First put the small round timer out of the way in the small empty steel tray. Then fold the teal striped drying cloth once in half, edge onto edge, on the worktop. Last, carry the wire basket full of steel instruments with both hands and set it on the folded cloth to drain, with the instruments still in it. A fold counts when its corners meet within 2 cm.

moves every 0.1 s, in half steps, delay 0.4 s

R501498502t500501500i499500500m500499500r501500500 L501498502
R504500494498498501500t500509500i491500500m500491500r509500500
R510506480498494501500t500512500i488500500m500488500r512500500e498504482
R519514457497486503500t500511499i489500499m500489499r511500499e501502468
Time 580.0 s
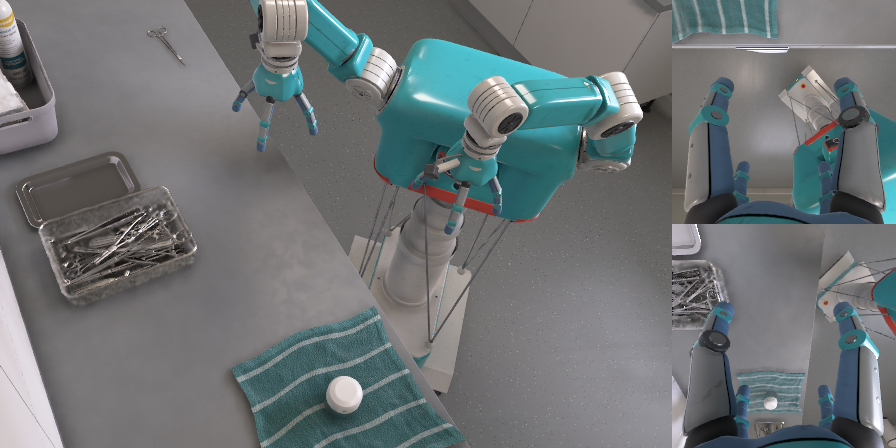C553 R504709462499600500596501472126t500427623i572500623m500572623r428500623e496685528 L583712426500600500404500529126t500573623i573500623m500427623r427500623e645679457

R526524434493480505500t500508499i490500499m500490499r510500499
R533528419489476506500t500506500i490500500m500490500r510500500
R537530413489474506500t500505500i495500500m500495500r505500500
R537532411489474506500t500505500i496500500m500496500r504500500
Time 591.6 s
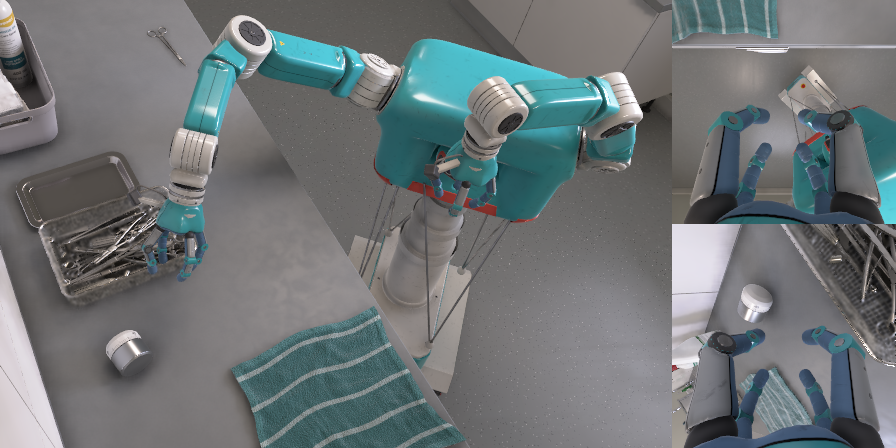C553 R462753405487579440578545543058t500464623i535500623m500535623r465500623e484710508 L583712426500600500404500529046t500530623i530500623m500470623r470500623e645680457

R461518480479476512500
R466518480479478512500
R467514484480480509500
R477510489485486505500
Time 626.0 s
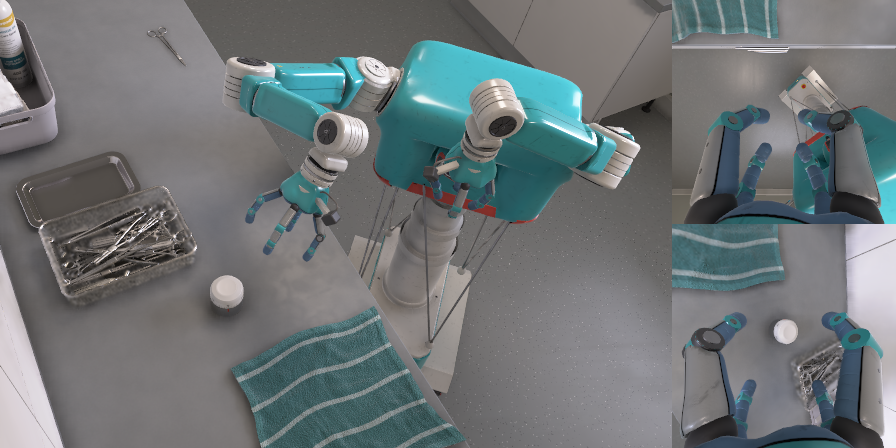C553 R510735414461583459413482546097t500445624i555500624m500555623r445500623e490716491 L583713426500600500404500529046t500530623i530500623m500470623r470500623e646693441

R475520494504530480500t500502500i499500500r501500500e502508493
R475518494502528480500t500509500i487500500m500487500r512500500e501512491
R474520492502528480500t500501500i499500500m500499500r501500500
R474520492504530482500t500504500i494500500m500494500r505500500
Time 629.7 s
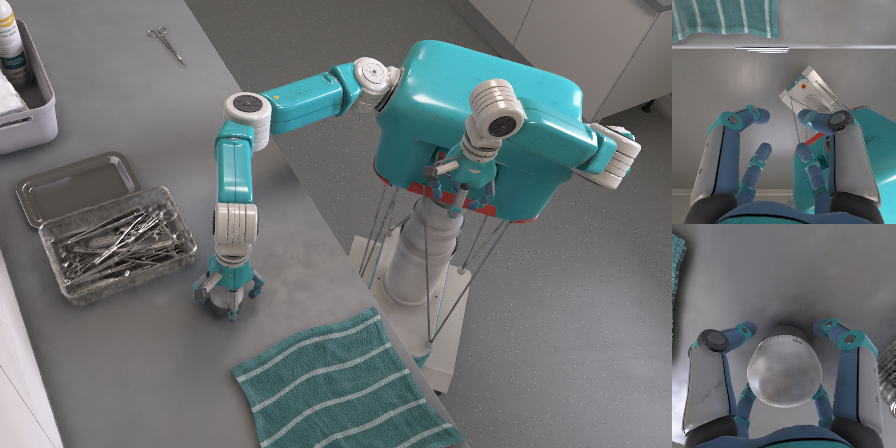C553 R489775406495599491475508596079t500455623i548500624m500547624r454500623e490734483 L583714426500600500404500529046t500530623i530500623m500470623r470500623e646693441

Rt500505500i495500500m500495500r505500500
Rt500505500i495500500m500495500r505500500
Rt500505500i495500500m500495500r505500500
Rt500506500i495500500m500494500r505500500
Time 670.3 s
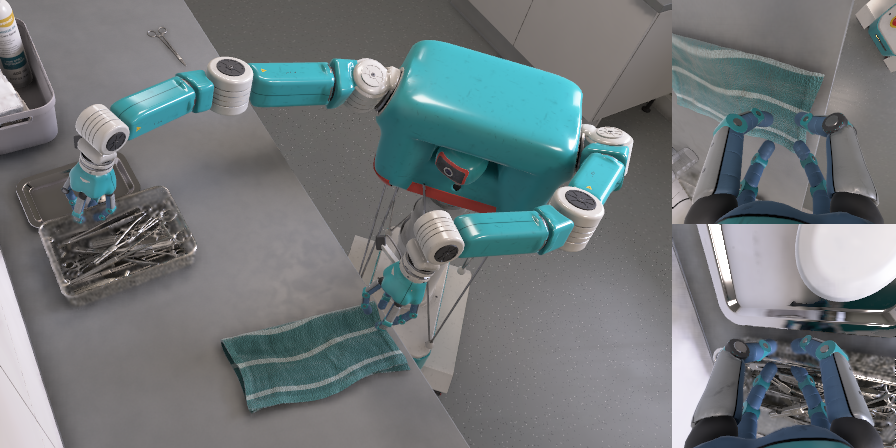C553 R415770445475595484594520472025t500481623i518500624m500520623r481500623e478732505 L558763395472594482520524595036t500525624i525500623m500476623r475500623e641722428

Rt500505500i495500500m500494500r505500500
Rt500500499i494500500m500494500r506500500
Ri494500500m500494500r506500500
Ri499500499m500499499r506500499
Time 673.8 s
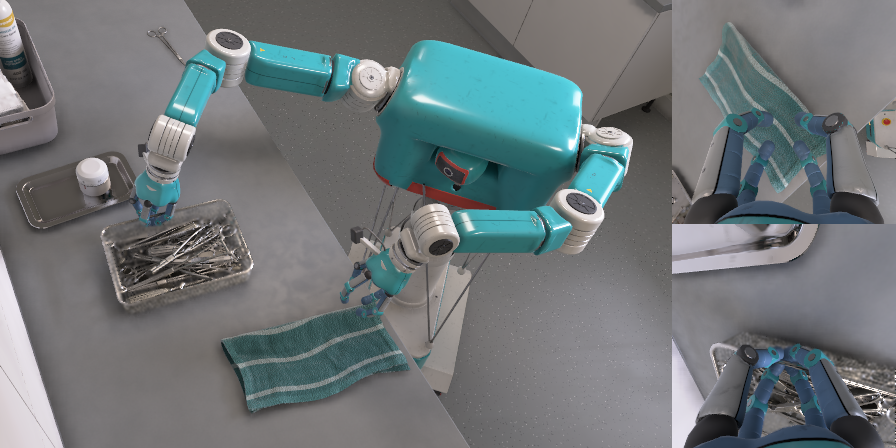C553 R449770443475595483594520471003t500491622i506500623m500508622r494500622e476728524 L544758401449585485464495593036t500525624i525500623m500476623r475500623e641723427

R563494497m501465468 L479488514513474519500
R563496497m502465468 L479488512512472517500
R563496497i464500465m502465469r532500470 L479490512512472517500
R563494497m502465469 L477490514513472519500
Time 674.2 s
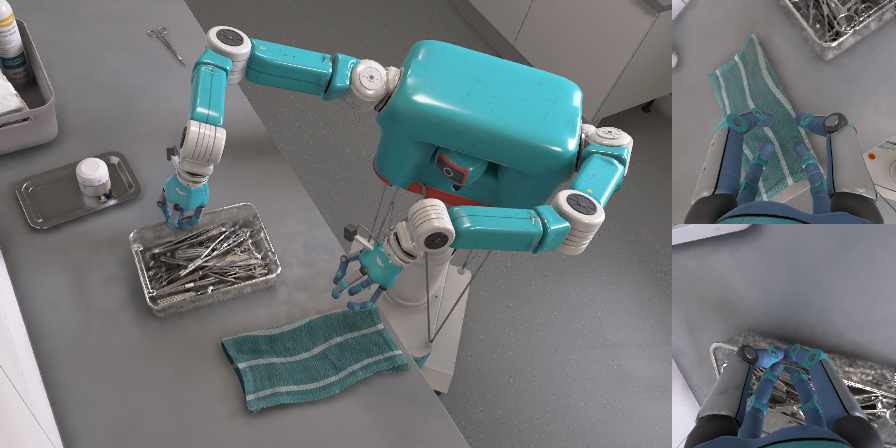C553 R463770443475595484593520470003t500491622i506500623m500508622r494500622e476728524 L539756403441579482447480583036t500525624i525500623m500476623r475500623e641724427

R564494497m502465469 L479490514513472519500
R564496497t501523482i464500464m502465468 L481490511512472517500
R561496498t501523482m502465468 L479490512512474517500
R557494499t501523483m502465469 L481488513510476518500
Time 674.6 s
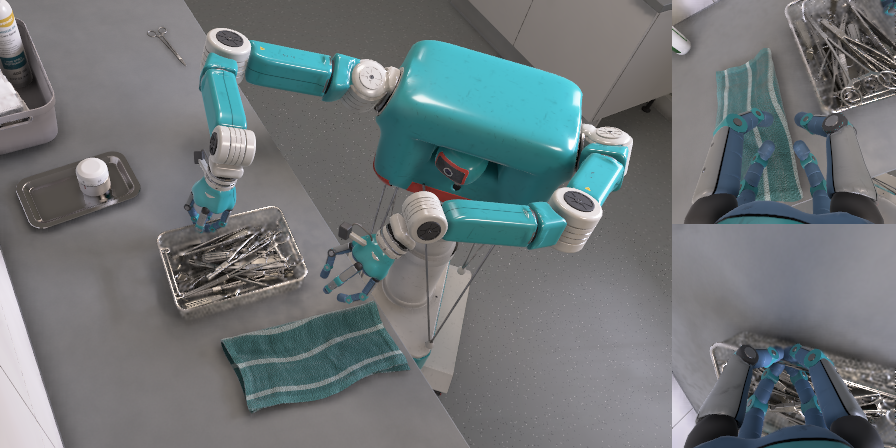C553 R476770442475595484593520470003t500491622i506500623m500508622r494500622e476728522 L534755405435573476435464567036t500525624i525500623m500476623r475500623e640723428

R542494498t501523482m502465468e504496480 L486490509506482513500
R529496498t501523482m502465468 L491494505505488509500
R515496501t501523483m502465469 L497496503
Rt501523482m502465468
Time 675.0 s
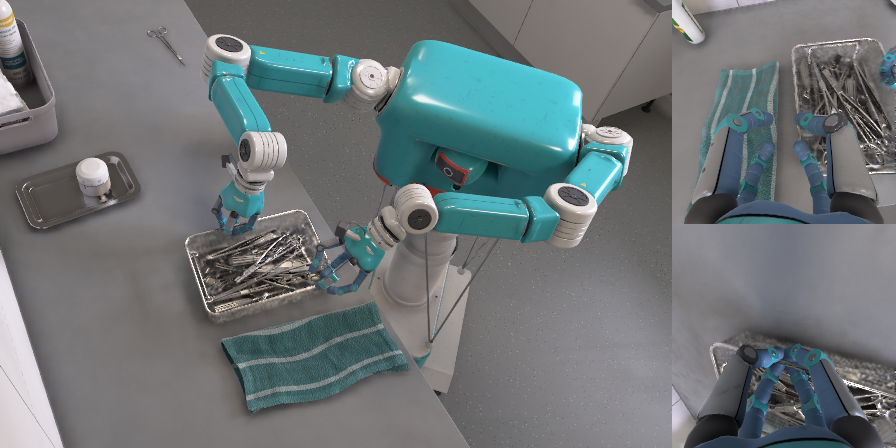C553 R489770442475595484594520471003t500491622i506500623m500508622r494500622e476729518 L529753408432566469429450550036t500525624i525500623m500476623r475500623e638722430

Rt501523482m502465468
Rt501523482m502465468
Rt501523482m503465468
Rt501523482m503465468
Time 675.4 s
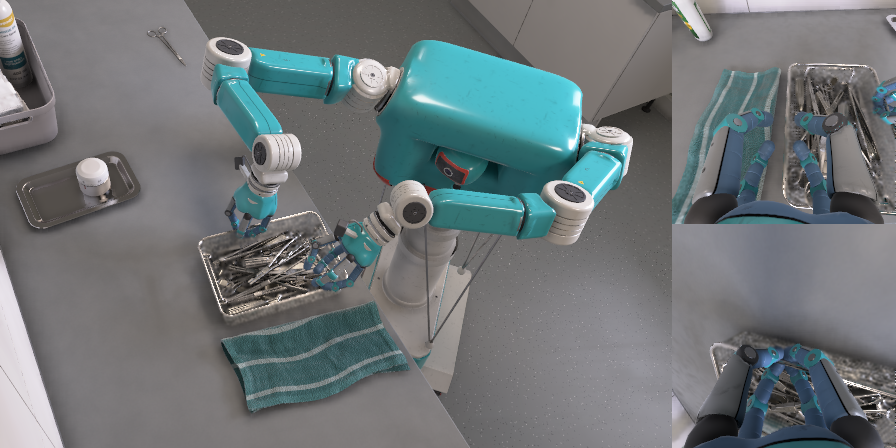C553 R493770441475595484594520471003t500491622i506500623m500508622r494500622e477728516 L527752408431564467429446545036t500525624i525500623m500476623r475500623e637722431

Rt501523482m503465468 L501500502
Rt501523482m503465468 L498508501
Rt501523482m503465468 L494522502499504503500
Rt501523482m503465468 L491534503499506504500
Rt501523482m503465468 L489540504499506504500
Rt501523482m503465468 L491542503499504503500
Rt501523482m503465468r531501471 L496538501498502501500
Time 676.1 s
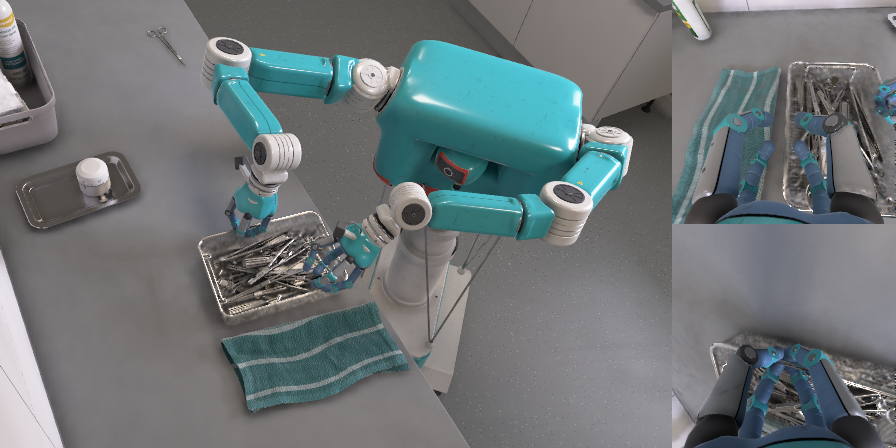C553 R493770441475595484594519471003t500491622i506500623m500508622r494500622e477728516 L527755408430564468429446546036t500525624i525500623m500476623r475500623e637724430

Rt501523482m503465468 L499532503498502501500
Rt501523482m503465468 L501524502
Rt501523482m503465468 L503516501
Rt501523482m503465468 L503508501
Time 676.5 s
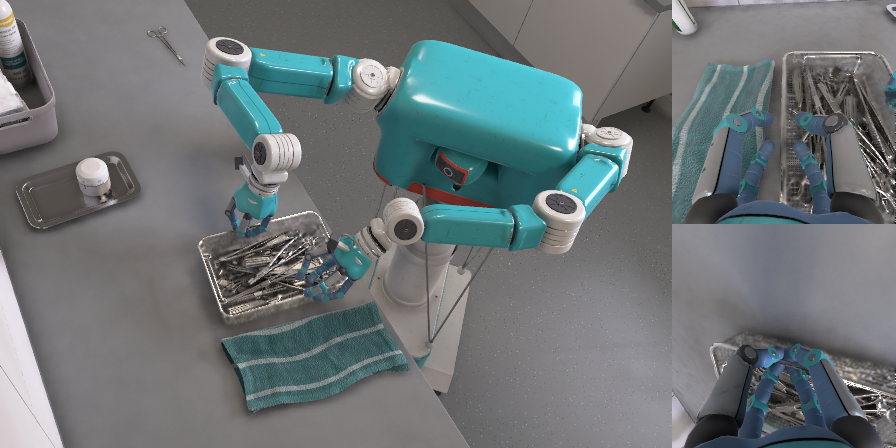C553 R493770441475595484594520471003t500491622i506500623m500508622r494500622e477728516 L524765408428562470432445548036t500525624i525500623m500476623r475500623e636729430

Rt501523482m503465468
Rt501523482m503465468
Rt501523482m503465468
Rt501523482m503465468
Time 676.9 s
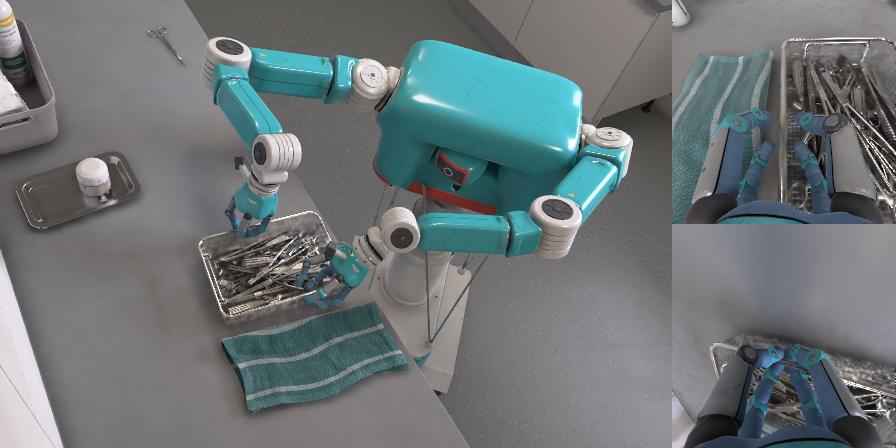C553 R493770441475595484594520471003t500491622i506500623m500508622r494500622e477728516 L524769408428562470432445549036t500525624i525500623m500476623r475500623e636732429

Rt501523482m503465468 Lt500494500i495500500m500505500r505500500
Rt501523482m503465468
Rt501523482m503465468 Lt500494500i495500500m500505500r505500500
Rt501523482m503465468r531501472 Lt500494500i494500500m500505500r505500500
Rt501523482m503465468 Lt500494500i494500500m500505500r505500500
Rt501523482m503465468 Lt500494500i494500500m500505500r505500500
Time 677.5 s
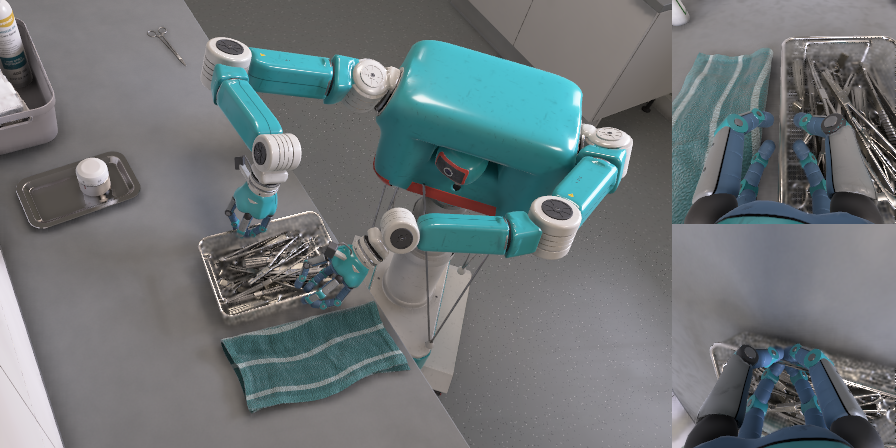C553 R493770441475595484594520471003t500491622i506500623m500508622r494500622e477728516 L524769408428562470432445549029t500521624i522500623m500478623r478500623e636732429

Rt501523482m503465468 Lt500494500i494500500m500505500r505500500
Rt501523482i464501463m504465468r530501472 Lt500494500i494500500m500505500r505500500
Rt501523482m504465468 Lt500494500i494500500m500506500r505500500
Rt501523482m504465468r530501472 L501498504t500494499i499500499m500506500r506500500
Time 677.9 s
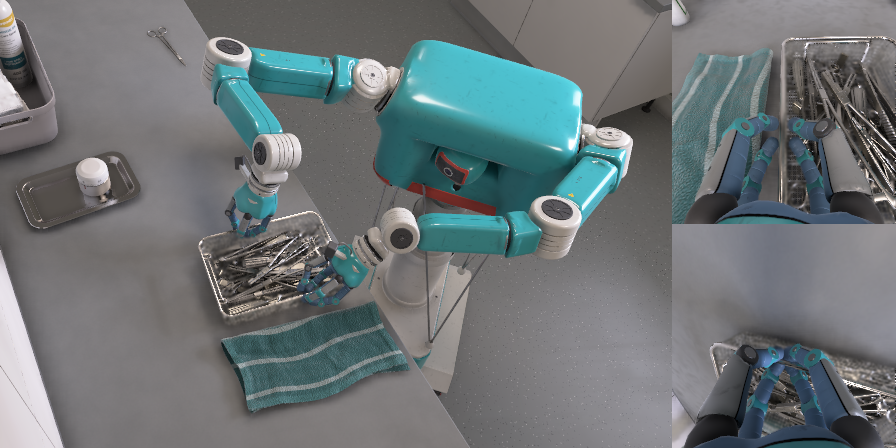C553 R493770441475595484594520471003t500491622i506500623m500508622r494500622e477728516 L524769408428562470432445549016t500513624i516500624m500484623r484500623e636732429

Rt501523482m504465468 Lt500499499m500506500r506500500
Rt501523482m504465468 Lm500501499r506500499
Rt501523482m504465468 Lr507500499
Rt502523482m504465469r530501473 Lt500488493i483500491m500517490r515500490
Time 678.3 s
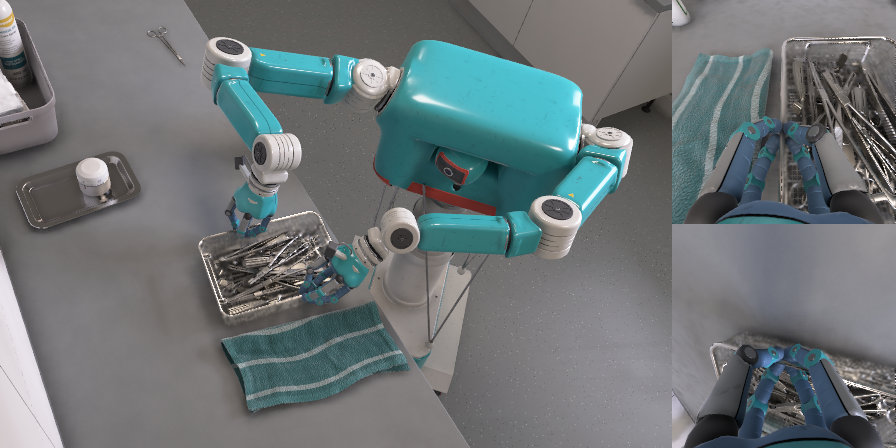C553 R493770441475595484594520471003t500491622i506500623m500508622r494500622e477728516 L524769408427562470432445549005t500508624i512500625m500489624r489500624e636732429

Rt502523482m504465469r530501473 Lt500478486i470500479m500531478r528500477
Rt502523482m504465468r530501473 Lt500472478i462500467m500538465r536500464
Rt502523482m504465468r530501473 Lm500536466
Rt502523482m504465468r530501473 Lt500474479m500536467
Rt502523482m504465468r530501473 Lr535500466
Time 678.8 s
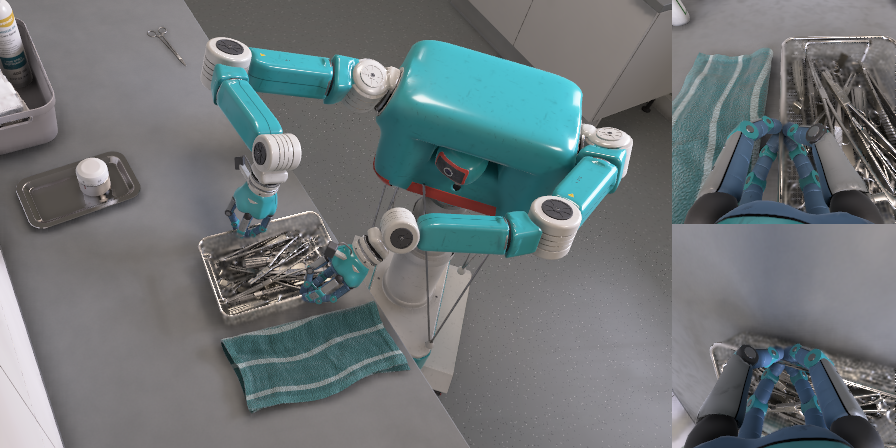C553 R493770441475595484594519471003t500491622i506500623m500508622r494500622e477728516 L524769408428562470432445549000t500506623i512500623m500492623r493500623e636732429

Rt502523482m504465468r530501473
Rt502524482m504465468r530501473
R501492502t502524482m504465469 L503494503
R501486502t502523482m504465469 L503488501
R503476501t502523482m504465469 L503478501
R503466501t502523483i463501463m504465469r530501474 L503462501
R504460501t502523483m504465469r530501474 L504452499i465500469m500537464
R504458501t502523483m504465469 L504454499t500479483i469500472m500541460
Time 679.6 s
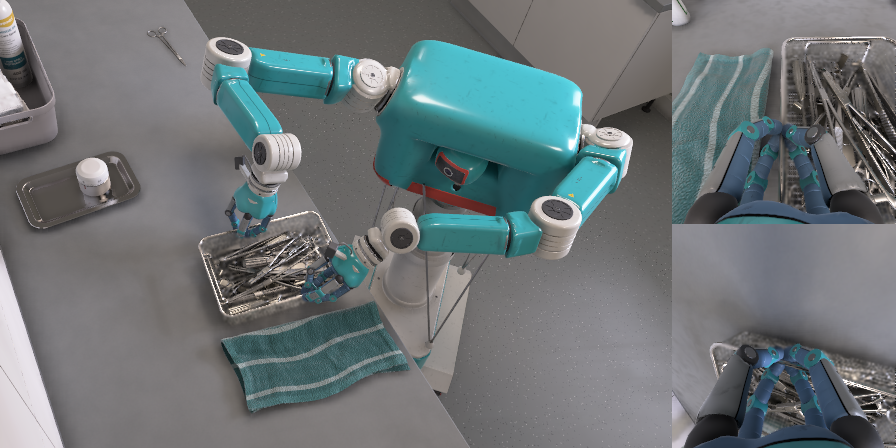C553 R493769441475595484594519471003t500491622i506500623m500508622r494500622e477728516 L524769408428562470432445548000t500505622i511500623m500493623r493500623e636732429

R504462501t502523483m504465469r530501474 L504462499
R503470501t502523483i463501463m504465469r530501474 L504466501t500478482i470499474m499540461
R503480503t502523483m504465469r530501474 L505476502i468500471
Rt502523482m504465468 Lr533500468
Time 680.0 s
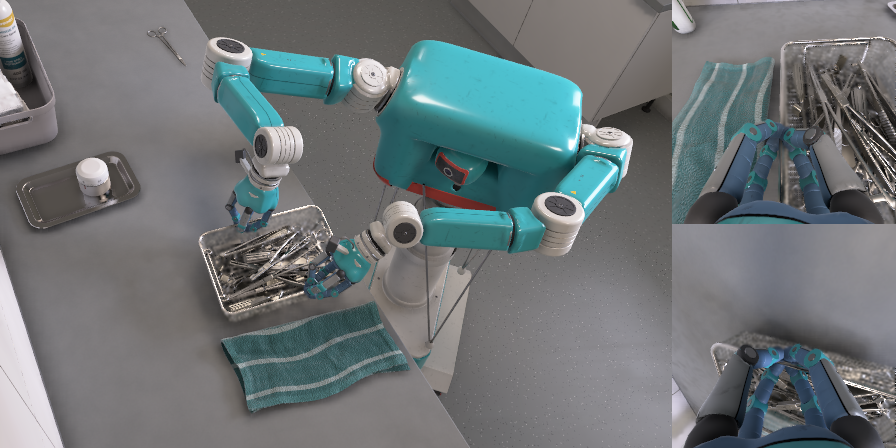C553 R493763441475595484594520471003t500491622i506500623m500508622r494500622e477726514 L525762408428562470432445548000t500502620i507500621m500490625r494500622e636728430

Rt502523482m504465468
Rt502523483m504465469r529501474 Lr534500467
Rt502523483m504465469r529501474
Rt502523482i463501462m504465468r529501474
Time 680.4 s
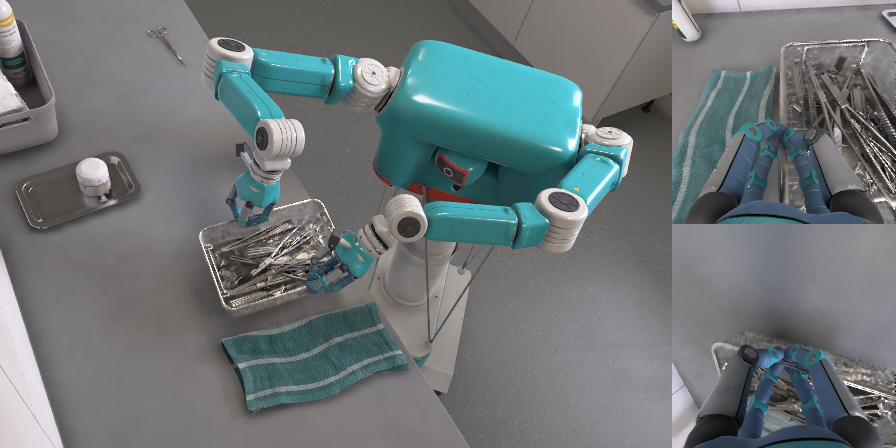C553 R493759440475595484594520471003t500491622i506500623m500508622r494500622e478725514 L525759407428562470432445549000t500501620i507500621m500490625r494500622e636727430

R503494501t502523482i463501462m505465468r529501474 L503492501
R506492494t502523482i463501462m505465468r529501474 L508490493
R512490485t502523482i463501462m505465468r529501474 L513490483
R521488469501500502500t502523482i463501462m505465468r529501474 L522486465500502500500
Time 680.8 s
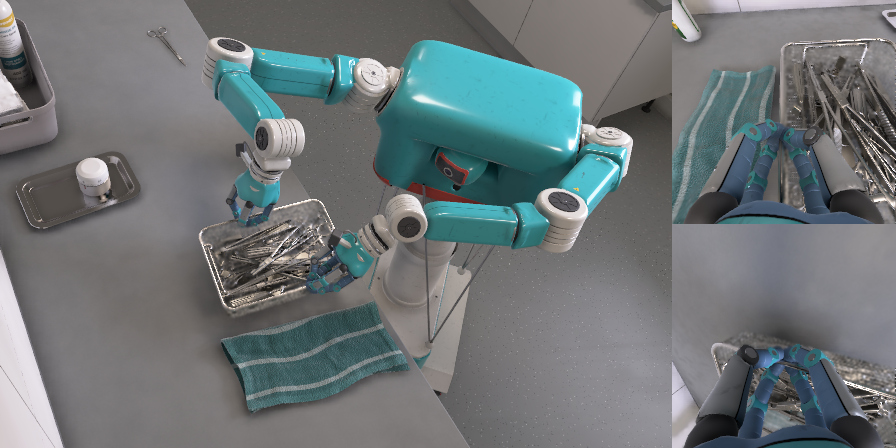C553 R493759440475595484594520471003t500491622i506500623m500508622r494500622e478725514 L525759407428562470432445549000t500501620i507500621m500490625r494500622e636727430

R529486454t502523482i463501462m505465468r529501474 L528484452
R534488446503500501500t502523482i463501462m505465468r529501474 L533486442
R535490443t502523482i463501462m505465468r529501474e526494436 L535488441500502500500r534500467
R533490444501500504500t502523482i463501462m505465468r529501474e531480443 L533490442
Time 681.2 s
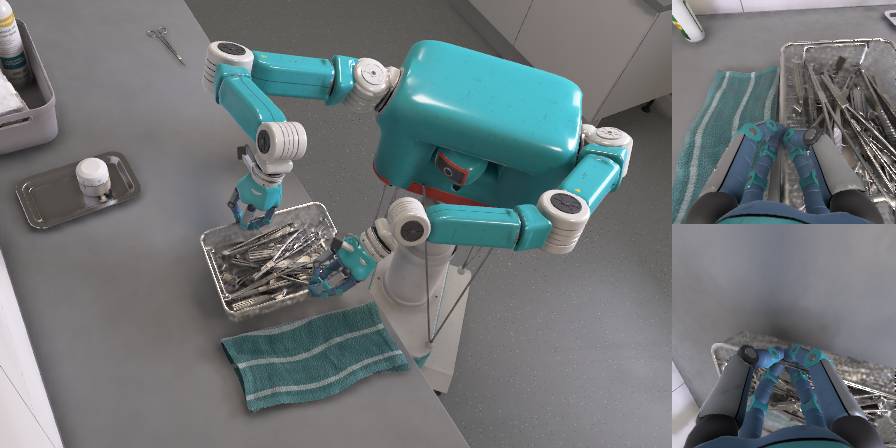C553 R495759436475595484594520471003t500491622i506500623m500508622r494500622e479726509 L527758403427562471433445549000t500501620i507500621m500490625r494500622e638727428

R533492444t502523482i463501462m505465468r529501474 L533490442498502501500
R533494444501500502500t502523482i463501462m505465468r529501474 L533492442
R533494444503502501500t502523482i463501462m505465468r529501474 L532492440500502500500t500479482
R533494444t502523483i463501462m505465468r529501475 L533492442500502500500
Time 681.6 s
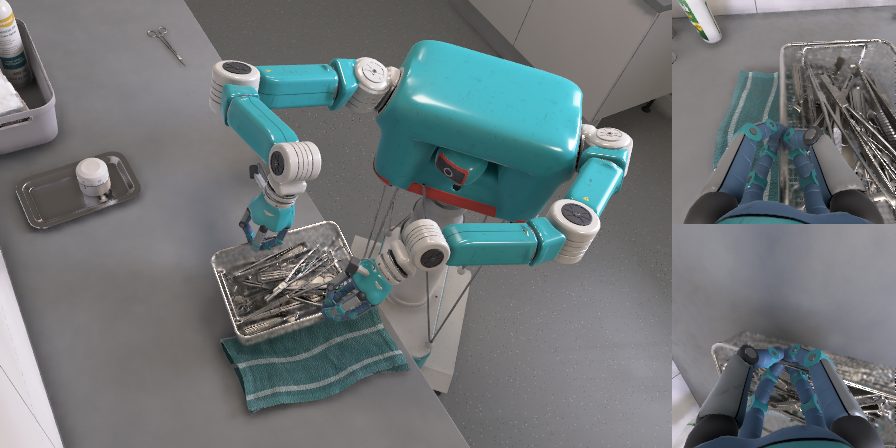C553 R502757423475595484593520470003t500491622i506500623m500508622r494500622e484725495 L534757390427562472433444549000t500501620i507500621m500490625r494500622e642729425

R533496448501500502500t502523483i463501462m505465468r529501475 L532496446m500540460
R530502453t502523483i463501462m505465468r529501475 L528498452498502501500
R526508459t502523483i463501462m505465468r529501475 L523504458
R520512467t502523482i463501462m505465468r529501475 L520512467r533500468
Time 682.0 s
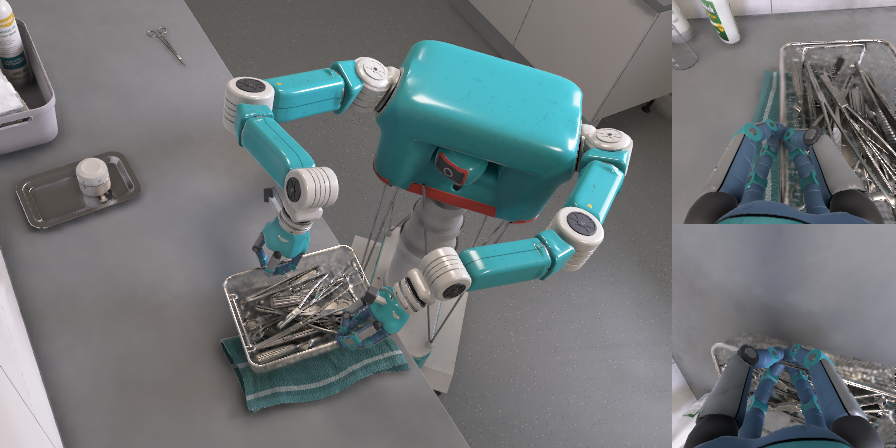C553 R510758410475596485593520468003t500491622i506500623m500508622r494500622e493725482 L540757376427562473434444550000t500501620i507500621m500490625r494500622e644732423

R514514478t502523482i463501462m505465468r529501475 L516514478r533500467
R507516491501500502500t502523482i463501462m505465468r529501475 L507512491
R504516501t502523482i463501462m505465468r529501475 L504512501
R501514504t502523482i463501462m505465468r529501475 L503512503r533500468
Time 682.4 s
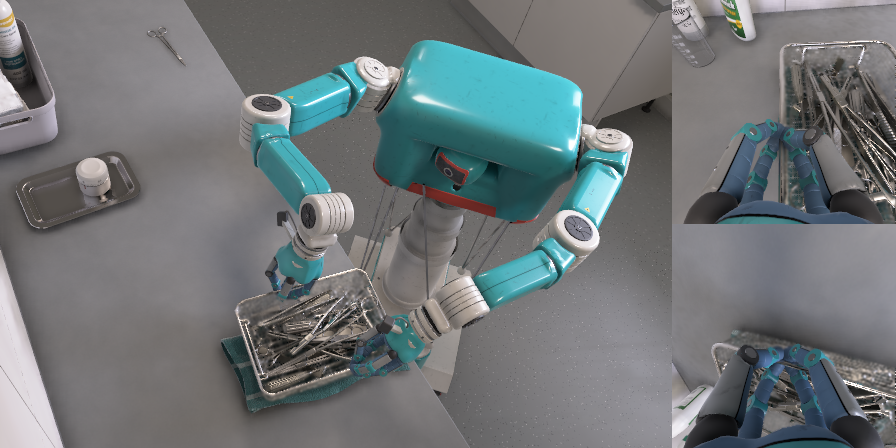C553 R515760399475596485593520468003t500491622i506500623m500508622r494500622e500726473 L546760365426562473434444551000t500501620i507500621m500490625r494500622e642735424

R501512504t502523483i463501462m505465469r529501476 L503510503
R500508506t502522483i463501462m505465469r529501476 L501506504
R502502506t502523483i463501462m505465469r528501476 L501500504r534500467
Rt502523483i463501462m505465469r528501476 Lr533500468
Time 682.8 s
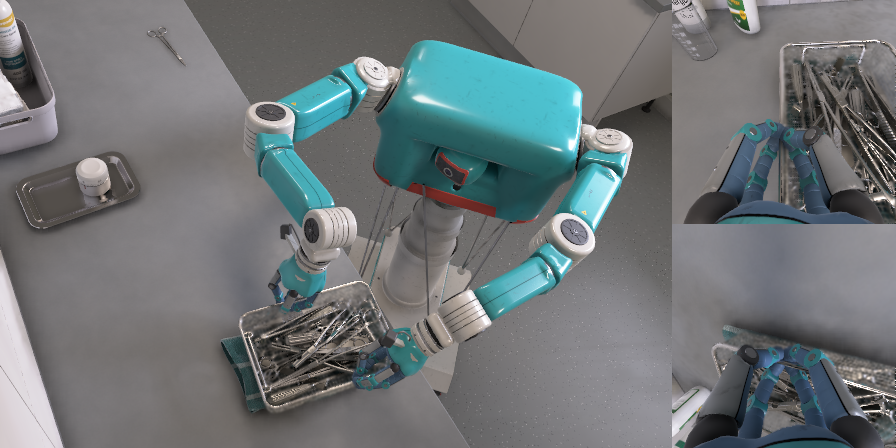C553 R516765398475596485593519467003t500491622i506500623m500508622r494500622e501728472 L546765363426562473434444551000t500501620i507500621m500490625r494500622e642738424

Rt502523483i463501462m505465468r528501476
Rt502523483i463501462m505465469r528501476
Rt502523483i463501462m505465469r528501476
R499498504t502518488i469501473m502472478r523501483 L501500504t500483487i474500479m500534472r527500477
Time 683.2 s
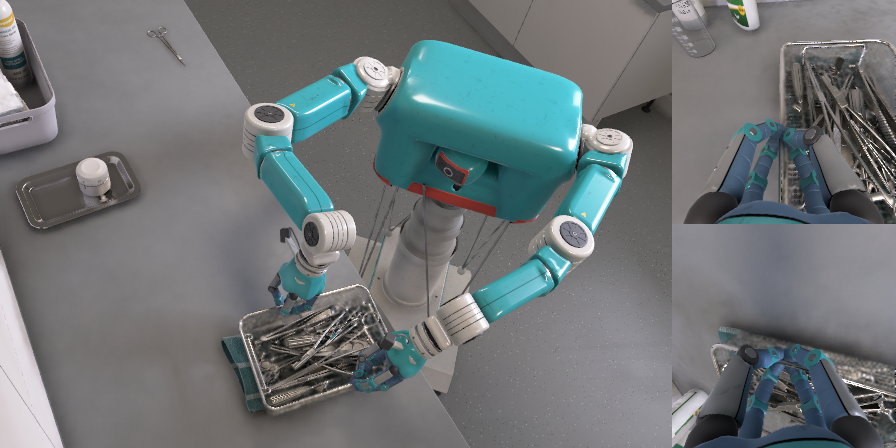C553 R516767398475595484592519467003t500491622i506500623m500508623r494500622e500729472 L546766364426562473435444551000t500501620i507500621m500490625r495500622e642739424

Rt501506496i488500493m502489494r508500495 Lt500494496i490500494m500513493r511500494
R501498502t500499500i501500500m500501500r499500500 Lt500501500i501500500m500499500r499500500
R501498502t500498500i502500500m500502500r498500500 Lt500502500i502500500m500498500r498500500
Rt500497500i503500500m500503500r498500500 Lt500503500i502500500m500497500r497500500
Rt500497499i504500499m500503499r497500499 Lt500504500i503500499m500497499r497500499
Rt500487500i516500500m500514500r485500500 Lt500516501i511500500m500490498r489500499
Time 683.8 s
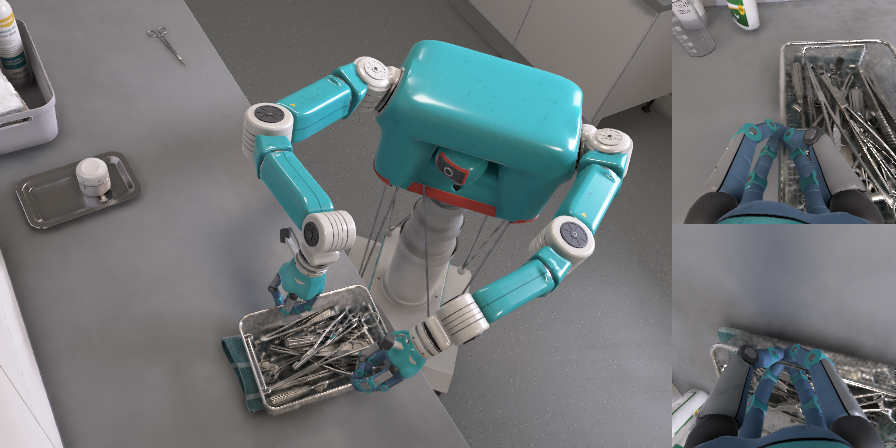C553 R516767398474595484592519467004t500490622i507500623m500508623r493500622e500729472 L546766364426561473435444551000t500502621i508500622m500489625r494500622e642739424

Rt500483500i516500500m500517499r483500500 Lt500523502i514500501m500488498r486500500
Ri512500500m500513500r487500500 L501496502500502500500t500517502i510500501
Rt500497500i505500500m500505500r494500500 Lt500507501i506500501m500495500r492500501
R501496502t500503501r498500501 L501494502500500500500
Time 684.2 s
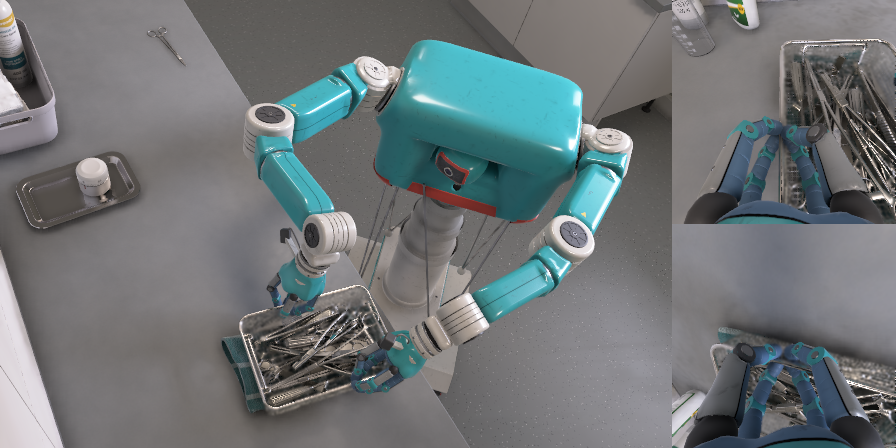C553 R516768398474595485592520468013t500486622i511500623m500512623r490500622e501729472 L546767364426562473434444551007t500506621i512500622m500485625r489500623e642739424

R501488502m500499501r500500501 L501488502
R501480502 L501480502
R501466502 L501466502
R501456504 L501454502
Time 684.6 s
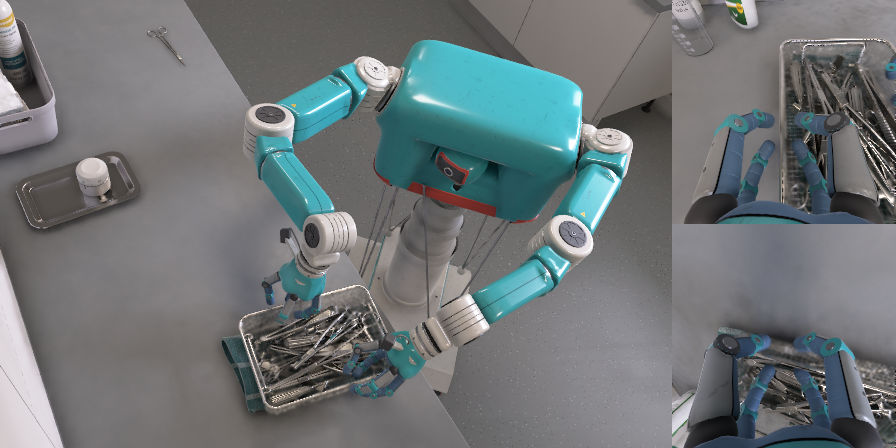C553 R516767398474595485593520468040t500472622i524500623m500526622r475500622e501729472 L546767364426562473435444552036t500525623i524500623m500475623r477500623e642739424

R501448504 L501446504
R502444506 L504444505
R502442512e507458508 L510442509
R503440520e504444518 L519440512
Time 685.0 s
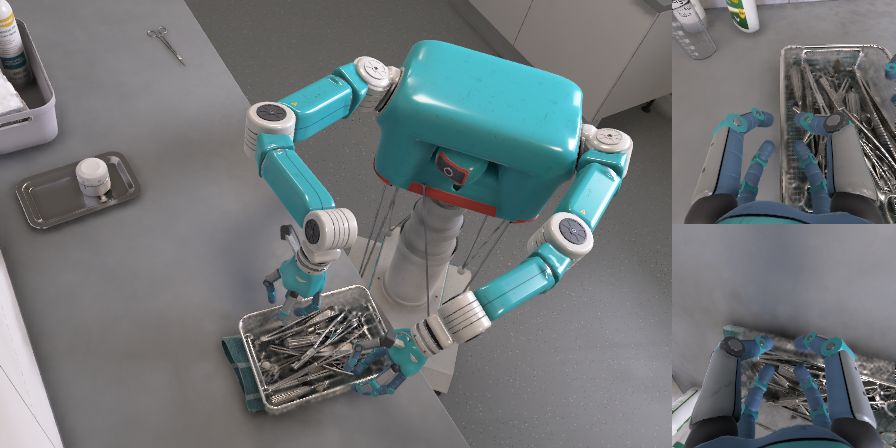C553 R516762398474595485593520468036t500475623i524500623m500525623r475500623e502726472 L546762364426562473435445551036t500525623i524500623m500475623r476500623e640735425

R504436530e498446526 L527436516
R505434539e497448528 L533436520
R503436539e498450530 L533440522
R504442537e500452532 L531444521
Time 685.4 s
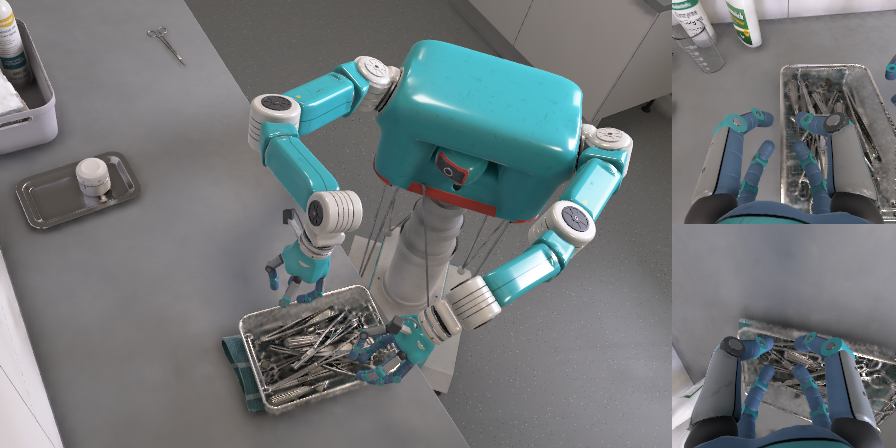C553 R516751400474595485592521468036t500475623i524500623m500525623r475500623e503717473 L548750365426562473435445551036t500525623i524500623m500475623r476500623e643729424

R504456528e502462525 L522456516
R502470518e503476516 L514470510
R501484508 L506484506
hold
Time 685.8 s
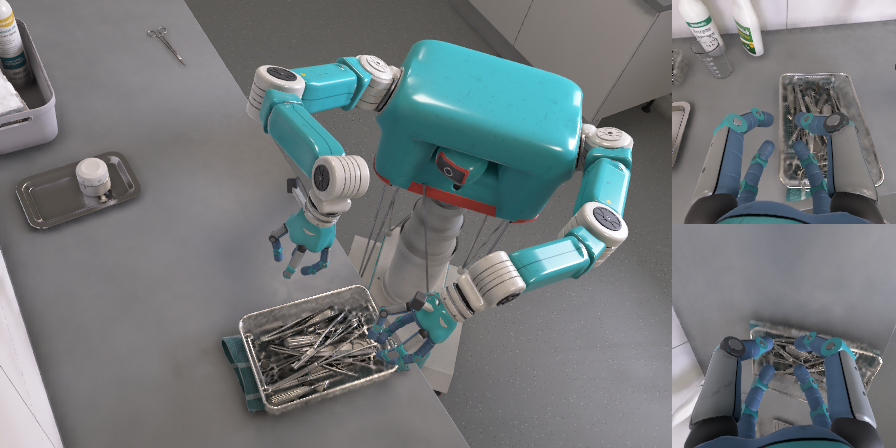C553 R517737407473595485592521468036t500475623i524500623m500525623r475500623e503706480 L555737369426562473435445551036t500525623i524500623m500475623r476500623e654722420

hold
L501496502
hold
hold
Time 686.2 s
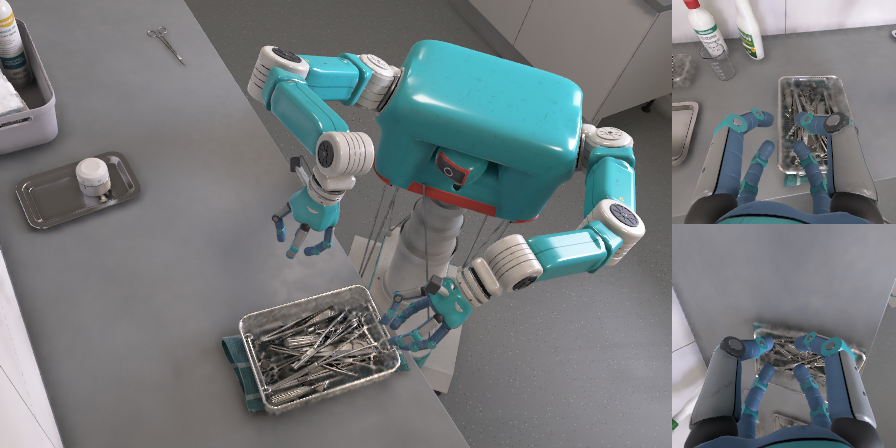C553 R517732410473595486592521468036t500475623i524500623m500525623r475500623e503703482 L557732370426562473435444551036t500525623i524500623m500475623r476500623e656720420

R501500502
hold
hold
hold
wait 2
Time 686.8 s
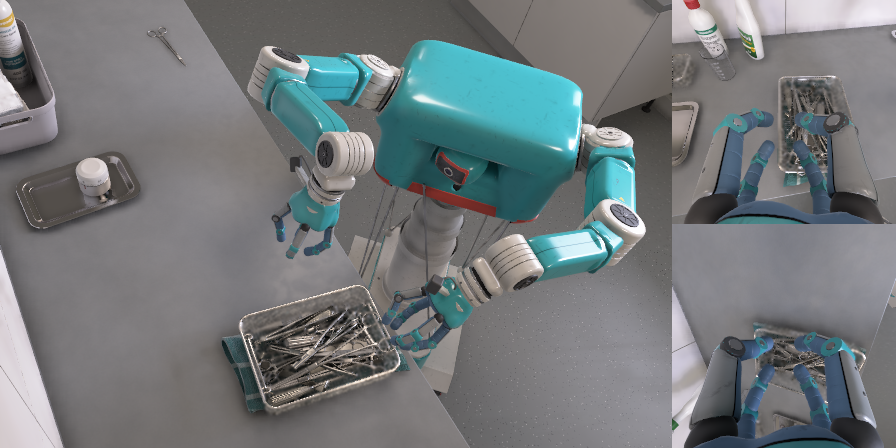C553 R517733410473595486592521468036t500475623i524500623m500525623r475500623e503703482 L557732370426562473435444551036t500525623i524500623m500475623r476500623e656720420

hold
hold
hold
hold
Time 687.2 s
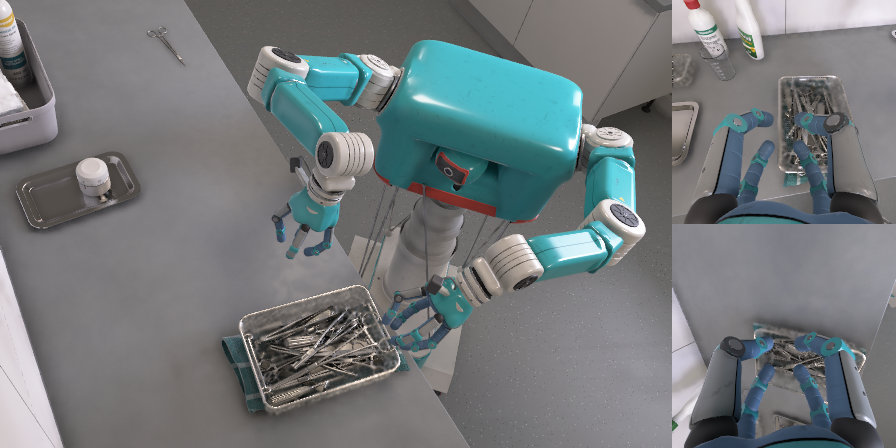C553 R517733410473595486592521468036t500475623i524500623m500525623r475500623e503703482 L557732370426562473435444551036t500525623i524500623m500475623r476500623e656720420

hold
hold
hold
hold
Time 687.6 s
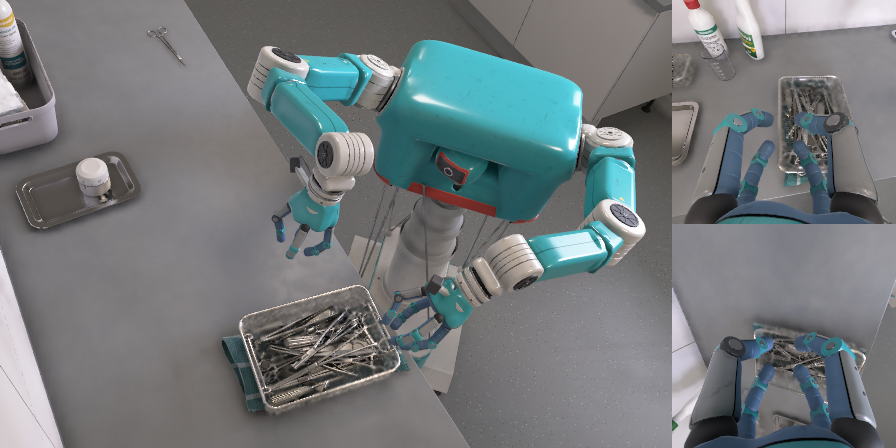C553 R517733410473595486592521468036t500475623i524500623m500525623r475500623e503703482 L557732370426562473435444551036t500525623i524500623m500475623r476500623e656720420

done
